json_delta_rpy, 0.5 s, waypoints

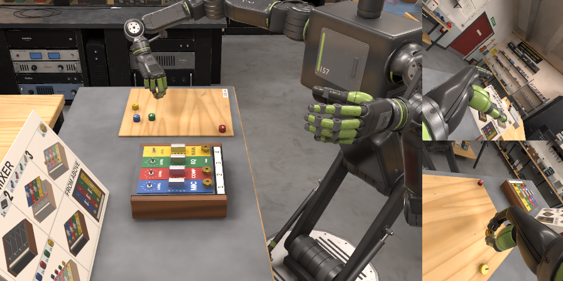R 413 -494 90, 1 0 -100, -6 100 0, 18, tips 16 29 124, 23 62 125, 6 63 125, -10 40 63, -21 39 57. L 469 253 419, 63 -77 9, -76 -64 -13, 96, tips 15 12 123, 21 -106 124, 4 -106 125, -13 -107 122, -28 -104 102. Base. Camera 1007 710 782, -47 -69 -55, -83 56 2

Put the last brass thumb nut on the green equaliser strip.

{"right": {"position": {"x": 28.4, "y": 89.2, "z": 45.7}, "rotation": {"roll": -16.9, "pitch": -20.4, "yaw": 16.0}, "grip": 0.02, "thumb": {"thumb_x": 0.7, "thumb_y": 11.9, "thumb_z": -3.4}, "index": {"index_x": -0.2, "index_y": -6.4, "index_z": -2.0}, "middle": {"middle_x": -0.4, "middle_y": -5.6, "middle_z": -2.2}, "ring": {"ring_x": 0.1, "ring_y": 0.5, "ring_z": -5.2}, "little": {"little_x": 0.3, "little_y": 0.6, "little_z": -4.2}}, "left": {"position": {"x": -0.1, "y": 0.1, "z": 0.0}, "rotation": {"roll": -0.1, "pitch": 0.0, "yaw": 0.0}}}
